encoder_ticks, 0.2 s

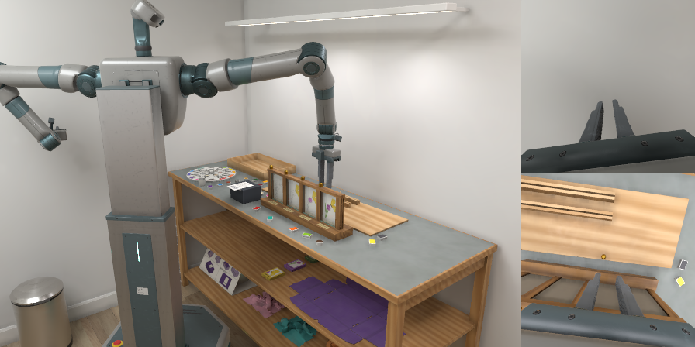R joints 38 108 -95 104 -85 34 38, 191 -714 162, 0 0 -100, -72 -69 0, 36. L joints 16 98 -92 128 121 96 146, 361 651 359, 87 49 4, 50 -87 -1, 22. Torso joints 908. Base. Camera -1623 -722 774, 94 15 -30, 15 -99 -2
2483,3274,971,3226,1082,2436,2483,36,2225,3159,1004,3510,3422,3141,3712,22,908,0,0,2048

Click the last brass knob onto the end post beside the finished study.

2466,3173,949,3138,1068,2392,2505,36,2225,3159,1004,3510,3422,3141,3712,22,908,0,0,2048
